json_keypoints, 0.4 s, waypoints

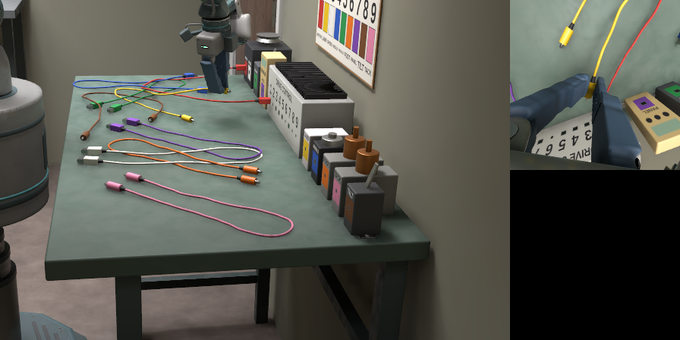R 556 -147 76, 15 12 -98, 74 64 19, 10. Base. Camera -103 -1679 520, 41 84 -36, 90 -43 4
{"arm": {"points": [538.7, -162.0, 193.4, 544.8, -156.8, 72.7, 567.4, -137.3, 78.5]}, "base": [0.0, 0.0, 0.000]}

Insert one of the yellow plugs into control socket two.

{"arm": {"points": [599.2, -184.7, 196.3, 599.1, -184.1, 75.9, 605.9, -165.3, 77.7]}, "base": [0.1, 0.0, 0.000]}
